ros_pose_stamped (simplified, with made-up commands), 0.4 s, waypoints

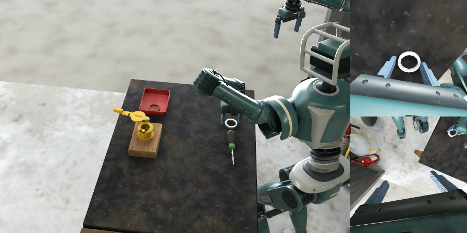R 402 -108 1215, 0 0 -100, 0 100 0, 110. L 303 220 876, 0 0 -100, -43 -90 0, 64. Base. Camera -790 1152 2204, 64 -37 -68, -48 -88 2
right_pose: {position: {x: 0.4024, y: -0.1079, z: 1.2150}, orientation: {x: 0.000, y: 1.000, z: 0.000, w: 0.000}}
right_gripper: {position: 0.1100}
left_pose: {position: {x: 0.3032, y: 0.2202, z: 0.8758}, orientation: {x: 0.975, y: -0.221, z: -0.002, w: 0.001}}
left_gripper: {position: 0.0642}
base: {forward: 0.0000, left: 0.0000, turn_left: 0.000}

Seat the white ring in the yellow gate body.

right_pose: {position: {x: 0.4026, y: -0.1079, z: 1.2150}, orientation: {x: 0.000, y: 1.000, z: 0.000, w: 0.000}}
left_pose: {position: {x: 0.3034, y: 0.2199, z: 0.8745}, orientation: {x: 0.975, y: -0.221, z: -0.002, w: 0.000}}
left_gripper: {position: 0.0461}
base: {forward: 0.0001, left: 0.0000, turn_left: 0.000}
